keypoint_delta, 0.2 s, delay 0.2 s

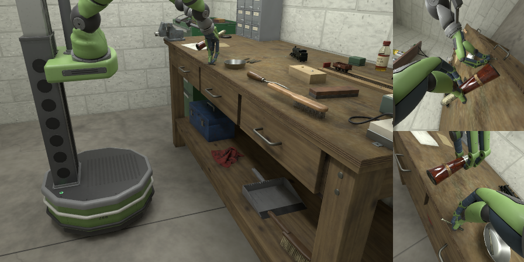R 64 313 1514, -3 100 -4, 61 5 79, 0, tips 14 33 146, 24 43 144, 7 45 144. L 84 222 1662, 60 80 1, -34 25 91, 23, tips 15 -24 147, 23 -62 144, 6 -62 144. Camera 1230, -1 41 91, 100 1 0

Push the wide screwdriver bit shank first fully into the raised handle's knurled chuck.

R489499495499500500499500500t500498500i500501500m500501500 L500500500505495486495503513t501477499i498517493m499510495
